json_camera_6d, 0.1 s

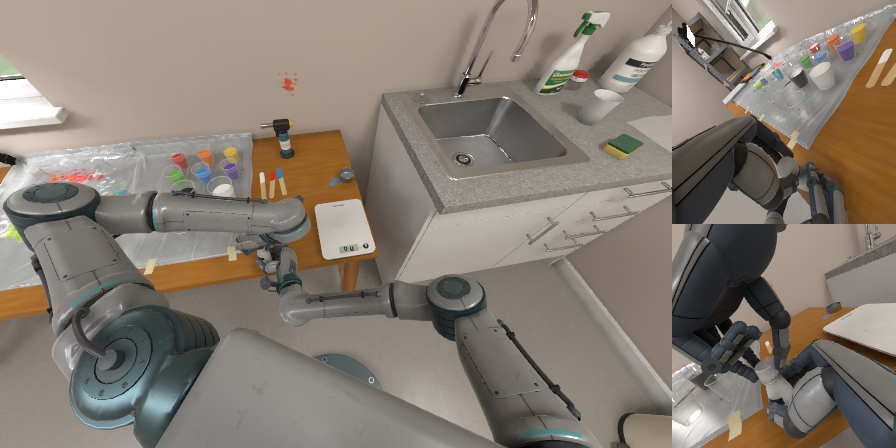R -209 86 719, -82 -10 57, 43 -77 48, 27, tips 17 23 121, 20 65 123, 4 65 123, -12 61 119, -27 61 108. L -210 60 679, -6 54 84, 97 22 -6, 19, tips 15 -29 121, 23 -63 123, 6 -63 122, -8 -28 67, -17 -30 58. Camera 1456, 0 -56 -83
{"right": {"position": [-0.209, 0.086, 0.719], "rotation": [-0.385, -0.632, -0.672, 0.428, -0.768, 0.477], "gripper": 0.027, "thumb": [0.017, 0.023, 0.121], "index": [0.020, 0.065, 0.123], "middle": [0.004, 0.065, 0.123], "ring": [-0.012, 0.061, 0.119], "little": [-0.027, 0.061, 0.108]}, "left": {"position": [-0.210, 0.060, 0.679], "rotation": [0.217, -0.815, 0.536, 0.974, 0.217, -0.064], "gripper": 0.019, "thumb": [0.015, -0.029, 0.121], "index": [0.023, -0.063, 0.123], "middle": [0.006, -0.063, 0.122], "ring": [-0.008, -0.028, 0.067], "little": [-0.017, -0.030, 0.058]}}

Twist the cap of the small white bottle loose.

{"right": {"position": [-0.208, 0.089, 0.722], "rotation": [-0.384, -0.640, -0.666, 0.432, -0.762, 0.483], "gripper": 0.012, "thumb": [0.020, 0.063, 0.102], "index": [0.020, 0.040, 0.115], "middle": [0.005, 0.051, 0.117], "ring": [-0.013, 0.058, 0.118], "little": [-0.027, 0.061, 0.108]}, "left": {"position": [-0.210, 0.060, 0.678], "rotation": [0.216, -0.815, 0.537, 0.974, 0.216, -0.064], "gripper": 0.004, "thumb": [0.020, -0.067, 0.101], "index": [0.020, -0.042, 0.115], "middle": [0.006, -0.044, 0.112], "ring": [-0.008, -0.028, 0.065], "little": [-0.016, -0.031, 0.058]}}
